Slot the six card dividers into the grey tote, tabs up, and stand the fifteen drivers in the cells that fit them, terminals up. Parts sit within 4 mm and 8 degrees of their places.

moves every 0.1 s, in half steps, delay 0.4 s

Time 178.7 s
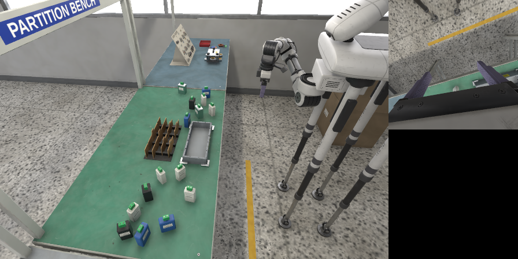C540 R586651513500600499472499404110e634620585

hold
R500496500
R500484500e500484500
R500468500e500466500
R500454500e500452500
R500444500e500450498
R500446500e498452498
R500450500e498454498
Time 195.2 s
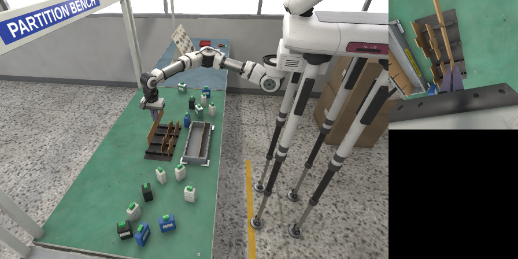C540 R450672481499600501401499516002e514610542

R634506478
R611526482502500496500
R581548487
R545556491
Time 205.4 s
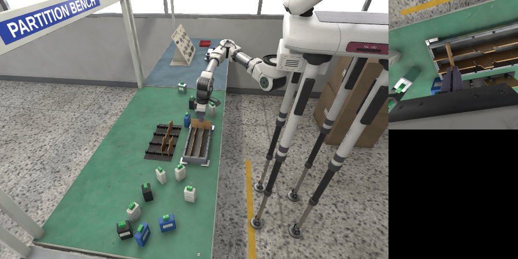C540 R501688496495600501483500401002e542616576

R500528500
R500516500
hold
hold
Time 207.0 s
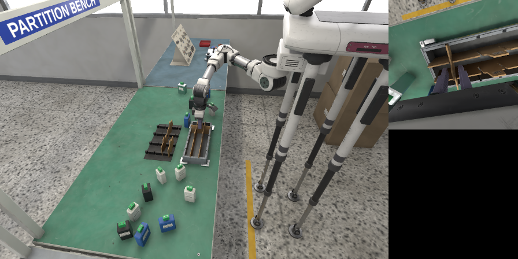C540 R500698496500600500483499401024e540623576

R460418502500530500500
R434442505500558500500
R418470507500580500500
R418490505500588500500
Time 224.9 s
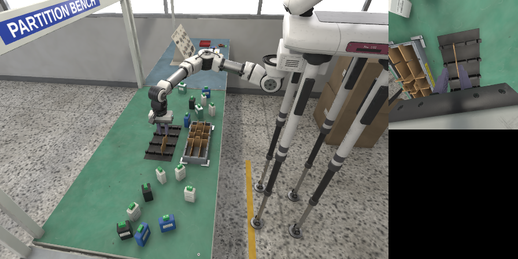C540 R451683462501600500401501515024e508615531

hold
R503506510
R506516519
R506532519
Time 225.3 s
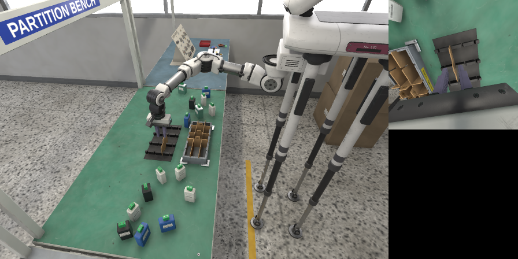C540 R450685462500600500401500516024e508616530

R503542510
R500546504
R500540502
R500528500
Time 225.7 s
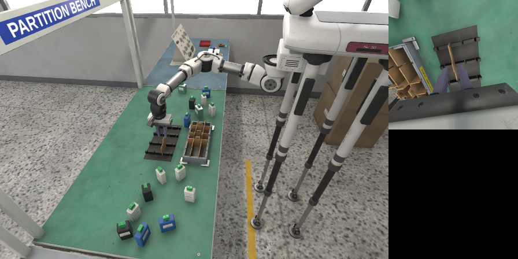C540 R451688465500600500401500516024e509617533

R500518500500500500476
R500510500
R500504500
hold
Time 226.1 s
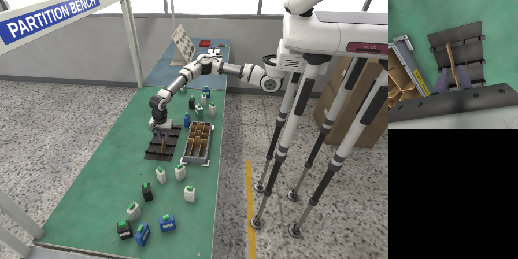C540 R451696465500600500401500516024e508621533

R500500500
hold
R500496500
R500478500
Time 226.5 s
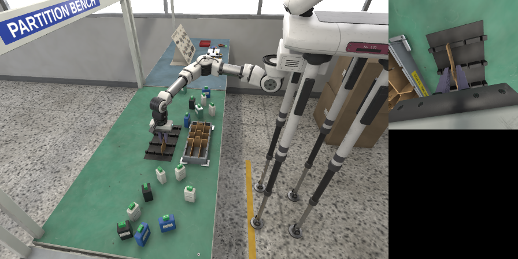C540 R451697465500600500401500516003e508621533

R500454500
R500426500
R504408500500498500500
R527404491500480500500
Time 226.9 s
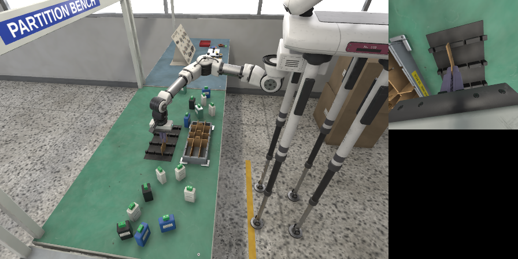C540 R451696465500600500401500516002e508621533

R552416482500458502500
R570444476502436502500
R576474476502422502500
R574494474502416502500
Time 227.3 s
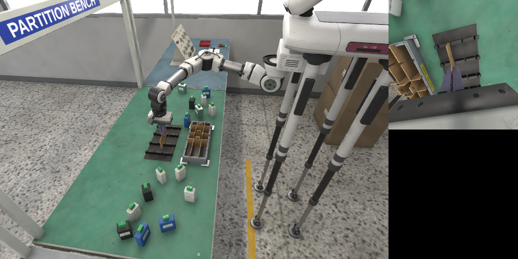C540 R453679465499600500401499512002e510612535

R570498476502416502500
R570500476504416504500
R570500476504416504500
R572502476506416501500
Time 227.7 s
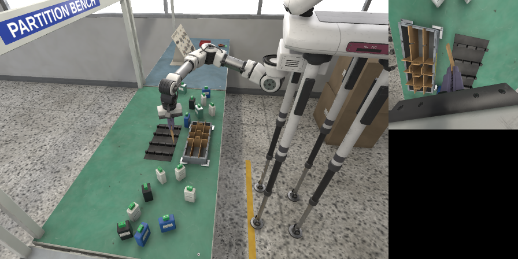C540 R467672460497600500408497462002e513607539

R572502476506418501500
R568514477506428501500
R560528480504442502500
R541538486502466500500
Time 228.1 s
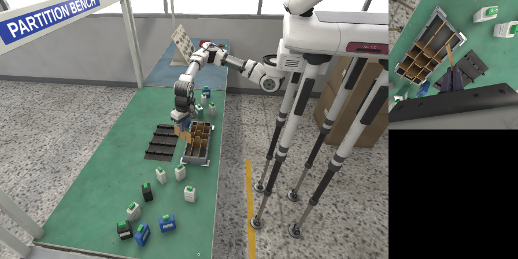C540 R481671455494600501445497417002e514607540

R519538494
R506526497
hold
hold
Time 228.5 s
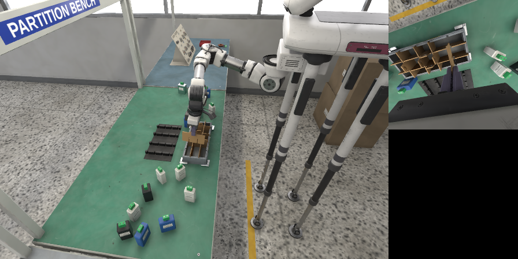C540 R493676451492600501483500401002e513609539

hold
R502510502
R502522502
R502528500
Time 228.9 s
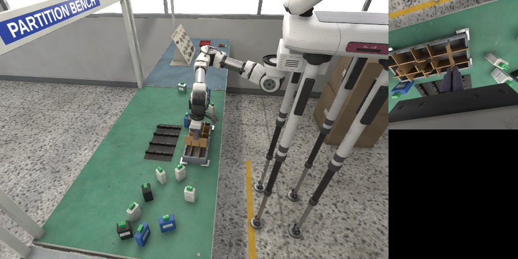C540 R494680451492600501483500401002e513611539

R500524500
R500520500
R500516500
R502510498
R506508499
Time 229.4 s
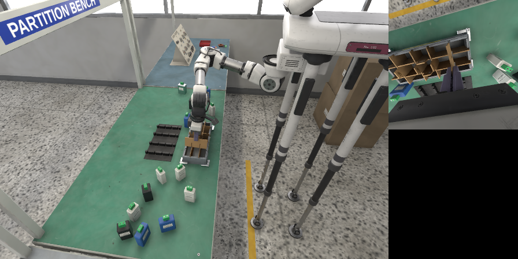C540 R494684451492600501483500401002e512613539

R504508500500500496500
R498512500499500492500
R494518501499500488500
R494524501499500490500
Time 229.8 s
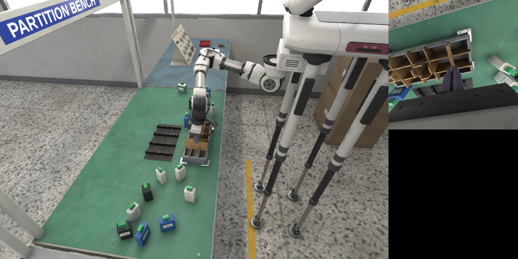C540 R494686451492600501483500401002e512614539

R496530500499500494500
R498536500
R498536500
R500530500
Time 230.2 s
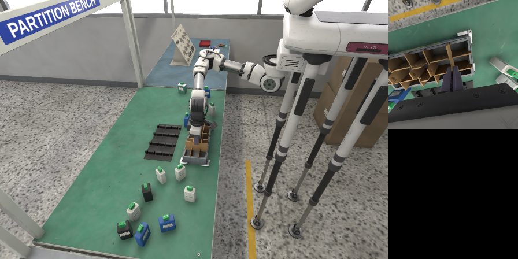C540 R494689451498600500483500401002e511618539

R500516500
hold
hold
hold
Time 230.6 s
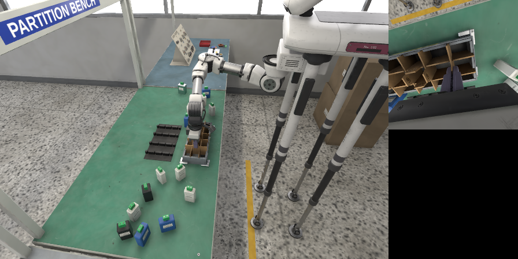C540 R493696451500600500483500401002e510621538

R500502502500500500522
hold
hold
R500502500
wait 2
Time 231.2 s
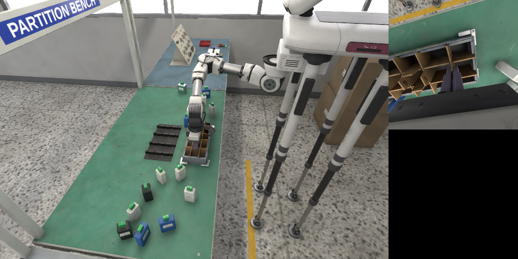C540 R494697451500600500483500401002e510622538

R500488500500500500507
R498466500
R501440506
R503418512
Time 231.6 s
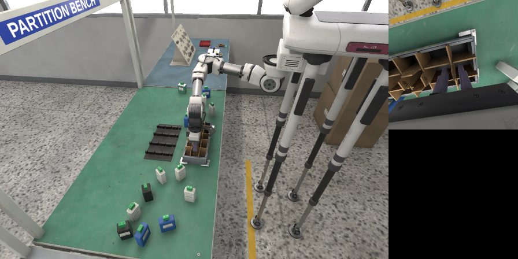C540 R494698451500600500483500401024e510622538

R512420539500508500500
R525440580500518498500
R534466615500528498500
R538486629500534500500
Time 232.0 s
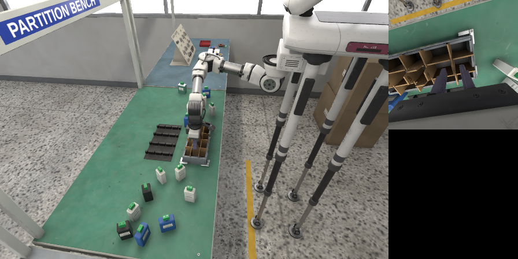C540 R494690452500600500483500401031e512616540

R538496631500540500500
R540502630502542498500
R540502632502544498500
R540502632500544500500
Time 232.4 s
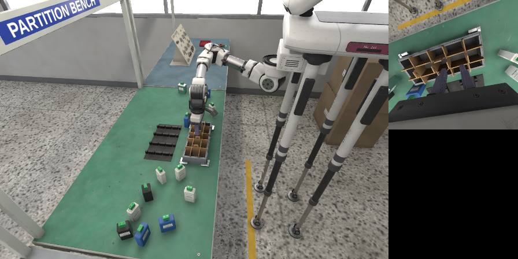C540 R499678469500600499470499405031e525610559

R538500631500544500500
R538500631500544498500
R538500629502542498500e642506551
R540502627502538500500
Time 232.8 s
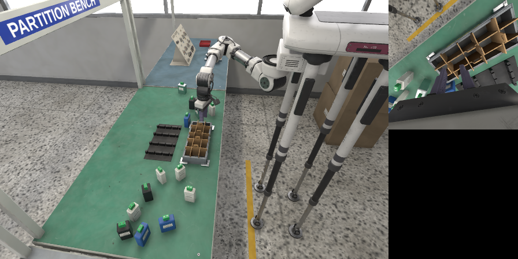C540 R507678495500600500443500418031e549609579

R535504617502532500500
R531508603500526500500
R523516580500518500500
R516524553502510500500
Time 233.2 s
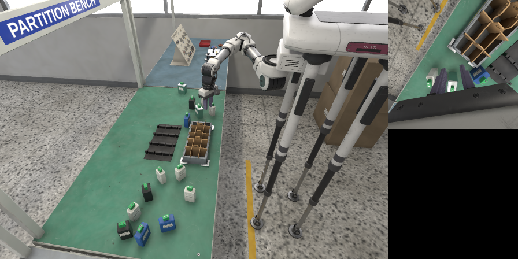C540 R514678522500600500422500438031e578610590

R507522527502504498500
R503512512
R500504502
hold
